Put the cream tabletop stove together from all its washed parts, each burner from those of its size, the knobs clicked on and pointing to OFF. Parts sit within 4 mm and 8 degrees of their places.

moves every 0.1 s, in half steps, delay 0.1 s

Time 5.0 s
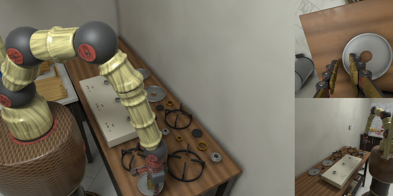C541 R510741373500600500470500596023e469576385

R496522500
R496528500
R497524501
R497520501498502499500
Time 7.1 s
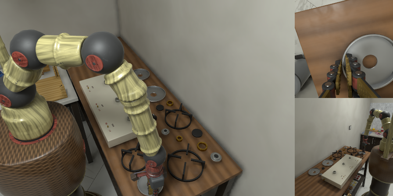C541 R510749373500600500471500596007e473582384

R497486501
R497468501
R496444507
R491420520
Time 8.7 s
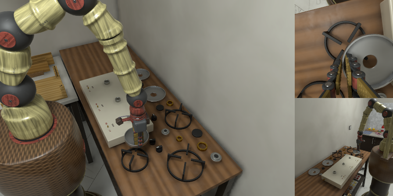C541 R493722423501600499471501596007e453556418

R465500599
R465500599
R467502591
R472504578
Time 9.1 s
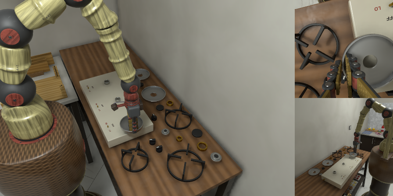C541 R485722445501600499471502596007e449555432

R480508558
R488512535
R491510516
hold
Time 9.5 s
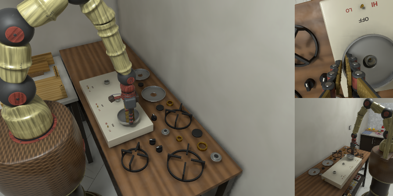C541 R481724458501600499471501596007e447557441

R498498499
hold
hold
hold
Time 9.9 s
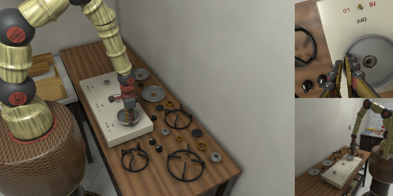C541 R481725459500600500471500596007e447558442

hold
R500496496
R500496496
hold
hold
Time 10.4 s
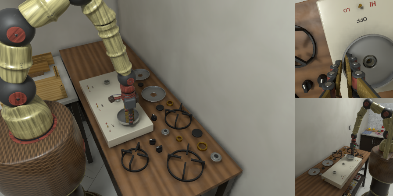C541 R481725459500600500471500596007e447558441

R500498500
R503500504
R504500505
R504502505
R501504503500500500500
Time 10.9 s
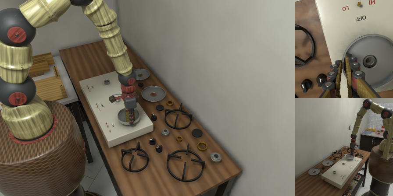C541 R482726460500600500471500596007e448559442

R500506500
R498506499
R499506497
R499508497
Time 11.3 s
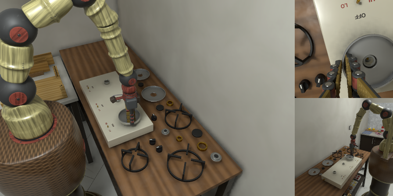C541 R482728461500600499471501596007e449560443

R499508497
R498506499
R498506499
R499508497
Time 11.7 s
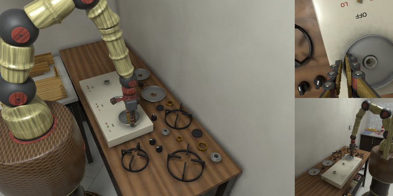C541 R482730461500600499471501596007e450562444

R497508496
R497506496
R497508496
R497510496
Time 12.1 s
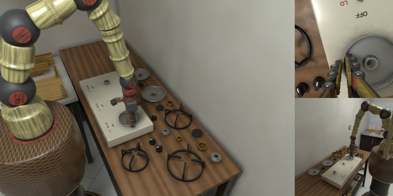C541 R482732461500600500471500596007e452563444

R499496497
hold
hold
hold
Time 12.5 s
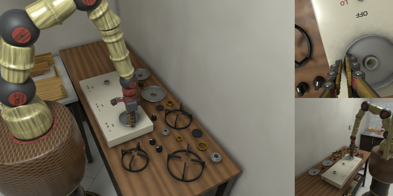C541 R482732461500600499471501596007e452564444

hold
hold
R497498496500500500514
hold
hold
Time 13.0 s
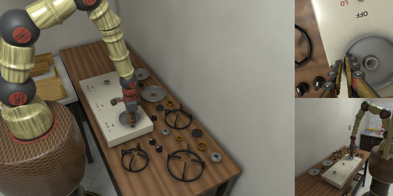C541 R482732461500600499471501596007e451563445

hold
hold
hold
R498496499
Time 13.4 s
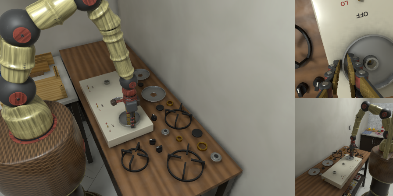C541 R482732461500600499471501596019e452564444

hold
R498488499
R499472497
R503458506
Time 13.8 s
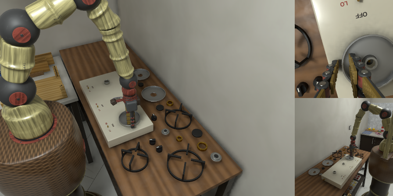C541 R482731461500600499471501596021e451563444

R514456528
R530466555
R542486577
R550502593
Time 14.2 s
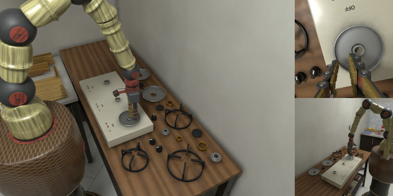C541 R486723469501600499471501596021e447559445

R553512596
R552516594
R550518593
R548520592
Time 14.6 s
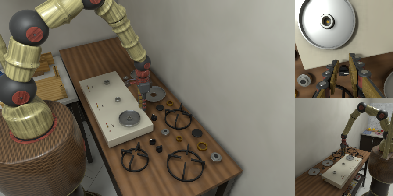C541 R498727491500600498471501596021e452567456

R550524593
R550528593
R550530593
R547532586
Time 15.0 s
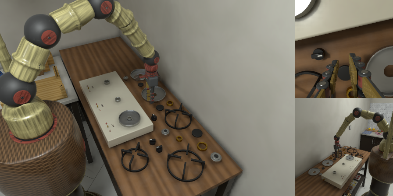C541 R509733512500600498471501596021e457580468

R538534573
R530534555
R518528530
R508520511
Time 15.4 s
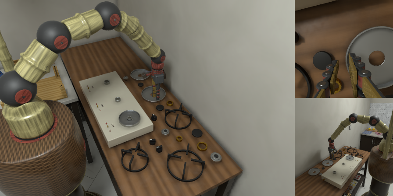C541 R517741527500600498471501596021e461595477

hold
hold
hold
hold
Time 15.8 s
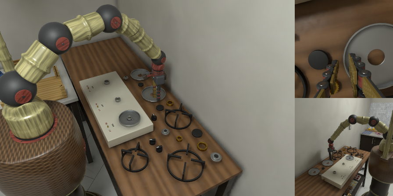C541 R518743527500600499471501596021e462598478

R498512499
R497526501
R496528498
R498520499
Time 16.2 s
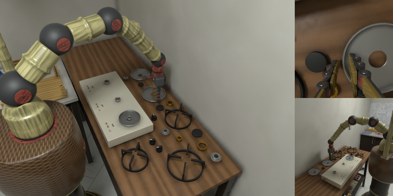C541 R518747528500600499471501596021e462601478

R497508496
hold
hold
hold
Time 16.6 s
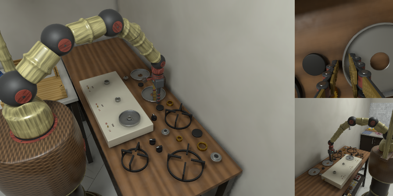C541 R518749528500600499471501596021e463603479

hold
hold
R498496499500500500479
hold
R499496497
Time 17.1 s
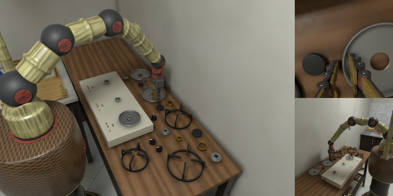C541 R518749528500600499471501596021e463603479

hold
hold
hold
hold
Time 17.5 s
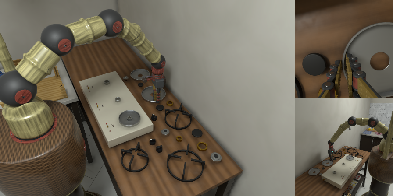C541 R518749528500600499471501596007e463603479

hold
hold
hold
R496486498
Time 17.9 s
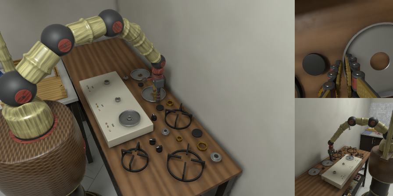C541 R518749528500600499471501596006e463603479

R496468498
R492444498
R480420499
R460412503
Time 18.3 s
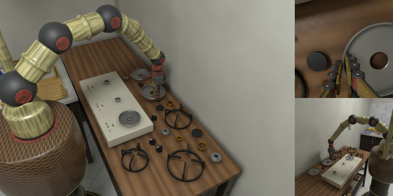C541 R517742528501600499471501596008e461598478

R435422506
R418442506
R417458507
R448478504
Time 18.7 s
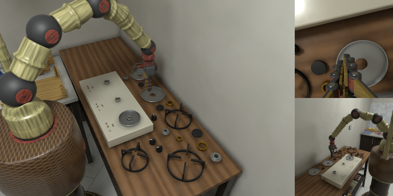C541 R502727530501600500471501596000e452582477

hold
hold
R514508494500500500521
R530518491
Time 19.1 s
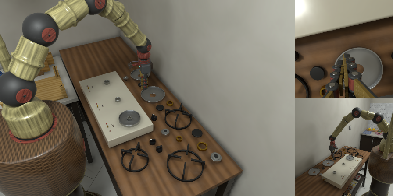C541 R499726530500600499471501596000e449579477

R551534486
R565548485
R564554487
R554548488
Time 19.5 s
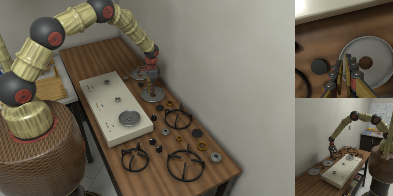C541 R510735528500600499471501596008e456588477

R532536492
R513524493
R502508496
hold
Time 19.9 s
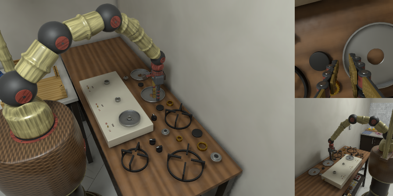C541 R517743527500600499471501596021e461597477

hold
hold
R497512496
R497524496
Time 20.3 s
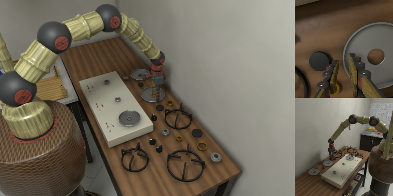C541 R517743527501600499471501596021e461598477

R496528495
R498518499
R496510498
hold
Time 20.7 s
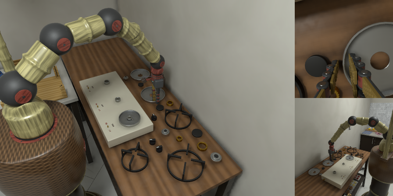C541 R517749527501600499471501596021e462602478

hold
hold
hold
R499494497
hold
